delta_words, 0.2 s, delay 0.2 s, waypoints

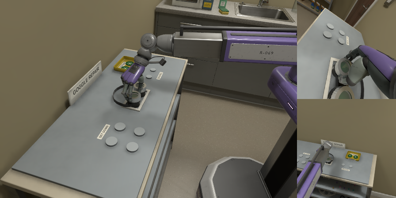R -34 565 776, 1 100 0, -64 1 -77, 52, tips 14 14 122, 25 80 123, 6 81 123, -8 29 65, -17 31 57. Base. Camera 1467, 3 60 80, 100 -5 0

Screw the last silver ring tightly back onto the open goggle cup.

R right 1 down 1 near 1 cw 53 close 15t503531492i497482498m500483496r500500498l501500501 B500500500
